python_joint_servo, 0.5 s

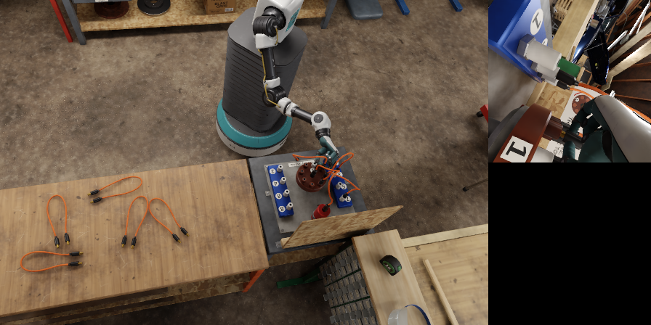R joints 37 24 76 -37 -49 -24, 614 -567 984, 10 -97 -24, 99 9 5, 2, tips 17 36 106, 18 60 107, 6 45 63, -10 43 56, -22 42 51. Torso joints 275. Base. Camera 605 -1418 2387, -18 42 -89, 82 56 10
arm.servo_j([0.640, 0.425, 1.329, -0.652, -0.851, -0.417])
arm.gripper.move(0.002)
arm.move_thumb(0.017, 0.036, 0.106)
arm.move_index(0.018, 0.060, 0.107)
arm.move_middle(0.006, 0.045, 0.063)
arm.move_ring(-0.010, 0.043, 0.056)
arm.move_little(-0.022, 0.042, 0.051)
torso.move(0.275)
base.move(0.000, 0.000, 0.000)

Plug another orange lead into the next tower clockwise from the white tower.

arm.servo_j([0.638, 0.423, 1.308, -0.652, -0.842, -0.414])
arm.gripper.move(0.000)
arm.move_thumb(0.022, 0.061, 0.090)
arm.move_index(0.026, 0.029, 0.077)
arm.move_middle(0.006, 0.044, 0.063)
arm.move_little(-0.021, 0.041, 0.052)
